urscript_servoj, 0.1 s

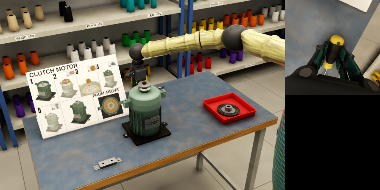R joints 87 22 71 48 102 74 -45, 1000 -222 19, 0 0 -100, 94 -35 0, 33. Torso joints 621. Base. Camera -16 837 882, 59 -63 -52, -74 -67 -3
servoj([1.5263, 0.3822, 1.2469, 0.8357, 1.7763, 1.2924, -0.7818])
rq_move(181)
set_torso([0.621])
set_base([0.000, 0.000, 0.0000])

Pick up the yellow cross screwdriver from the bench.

servoj([1.5260, 0.3835, 1.2464, 0.8384, 1.7762, 1.2913, -0.7803])
rq_move(255)
set_base([0.000, 0.000, -0.0001])
